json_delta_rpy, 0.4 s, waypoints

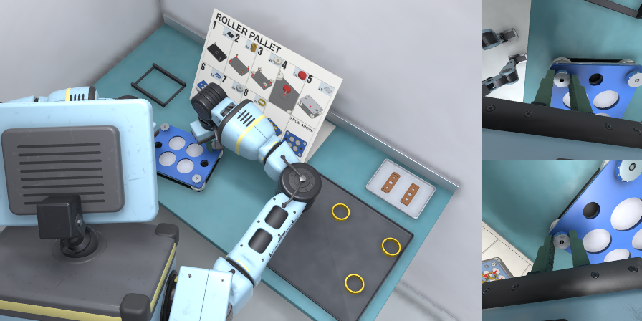R 563 -169 52, 0 0 -100, -59 81 0, 24. L 500 19 52, 1 0 -100, 88 -47 1, 24. Base. Camera -142 -366 1231, 49 9 -87, 14 -99 -2

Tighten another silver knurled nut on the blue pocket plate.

{"right": {"position": {"x": 0.3, "y": -1.0, "z": -0.6}, "rotation": {"roll": 0.1, "pitch": 0.0, "yaw": -39.6}, "grip": 0.00}, "left": {"position": {"x": 0.0, "y": 0.1, "z": 0.2}, "rotation": {"roll": 0.0, "pitch": 0.0, "yaw": -36.8}, "grip": 0.00}}
